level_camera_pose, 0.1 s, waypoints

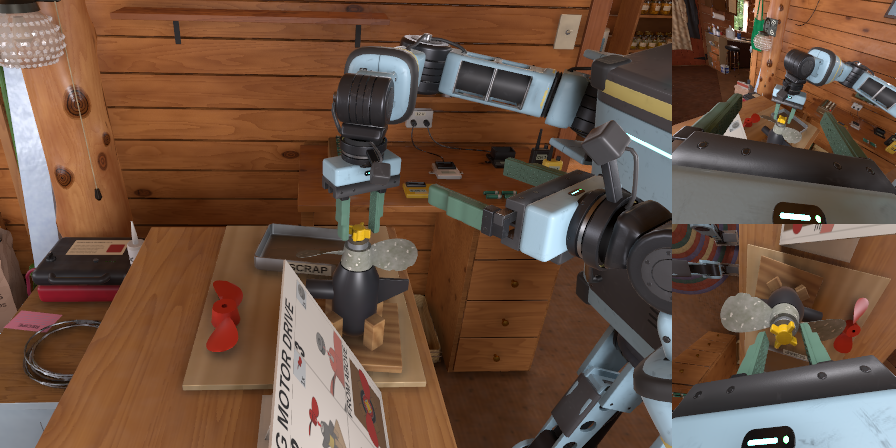R 48 415 719, 0 100 0, -89 0 -45, 46. L 160 230 501, -59 7 81, 81 -2 59, 110. Camera 658, 1 49 87, 100 -3 0
R512604430500600500411500455046 L540557375441507581581498559110

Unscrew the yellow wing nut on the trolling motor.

R512604430500600500412500452000
